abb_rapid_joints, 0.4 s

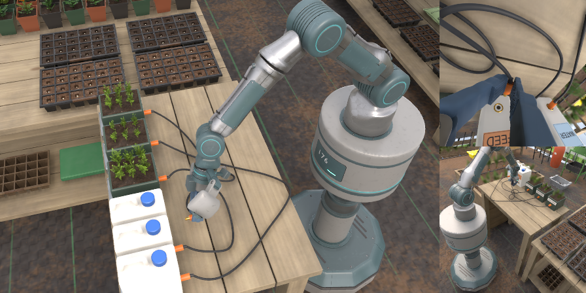R joints 4 41 97 31 27 -14, 686 13 913, 31 21 -93, 22 93 29, 12. Torso joints 191. Base. Camera 967 598 1973, -34 -56 -76, -86 52 0
MoveAbsJ [4.0,41.0,97.2,30.7,27.1,-14.3], vmax, fine, tool0;
g_MoveTo 11.6;
Set_torso [191.3];
Set_base [0.0,0.0,0.0];

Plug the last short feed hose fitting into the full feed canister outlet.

MoveAbsJ [4.5,43.6,92.8,30.2,28.1,-12.8], vmax, fine, tool0;
g_MoveTo 0.0;
Set_base [0.1,-0.1,0.0];
